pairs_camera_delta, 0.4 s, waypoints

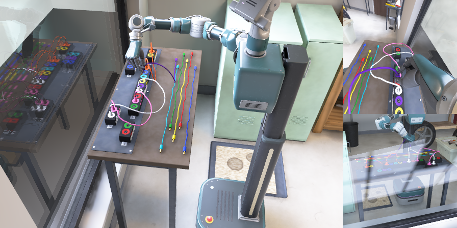R -142 -223 1575, 33 80 51, -46 60 -65, 1, tips 13 36 125, 16 59 127, 7 45 63, -10 43 55, -22 42 50. Base. Camera 1120, 0 -73 -69

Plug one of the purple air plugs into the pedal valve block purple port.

position x=-26 y=-19 z=+66 rotation rx=-8.8 ry=+23.5 rz=+6.2 grip=-1 thumb thumb_x=+2 thumb_y=+17 thumb_z=-6 index index_x=+3 index_y=-18 index_z=-6 middle middle_x=+0 middle_y=+0 middle_z=+0 ring ring_x=+0 ring_y=+0 ring_z=+0 little little_x=+0 little_y=+0 little_z=+0 | base forward=+0 left=+0 turn_left=+0.0
